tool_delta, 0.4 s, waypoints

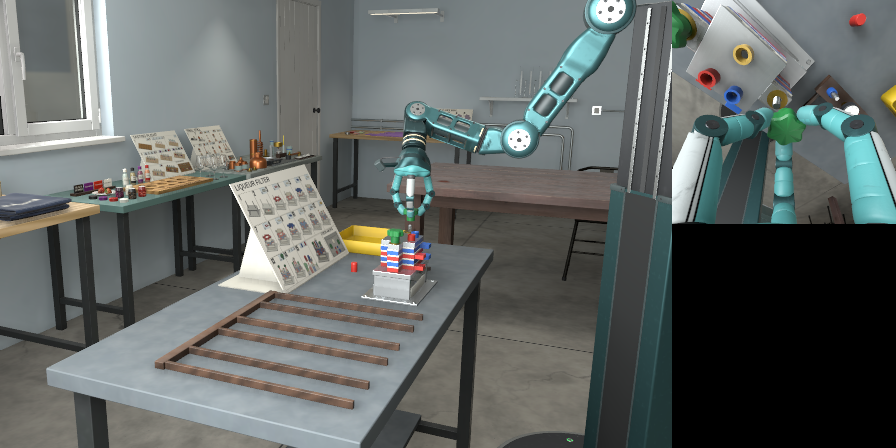R 196 324 1598, 0 100 1, 19 -1 98, 27, tips 0 -20 152, 21 12 152, -19 11 152. Base. Camera 1316, 0 22 98, 100 -1 0

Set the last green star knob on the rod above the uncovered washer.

R502490501501500492485t500523486i470483481m531482479
